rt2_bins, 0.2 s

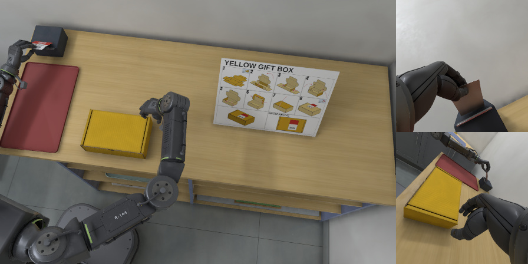R 581 -202 148, -6 2 -100, 3 100 2, 40, tips 12 13 104, 17 65 105, 4 66 105, -10 66 102, -23 68 92. L 665 373 147, 88 -13 -46, -48 -16 -86, 0, tips 13 -34 103, 18 -43 104, 4 -44 105, -11 -48 101, -23 -43 91. Base. Camera 199 -553 1303, 33 14 -93, 40 -91 0

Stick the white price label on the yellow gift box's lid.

0 128 128 128 128 128 128 128 128 128 128 128 128 128 128 128 128 128 128 128 128 128 128 117 101 135 125 126 127 255 129 126 128 128 129 128 128 128 128 128 128 128 128 128 128 128 128 128
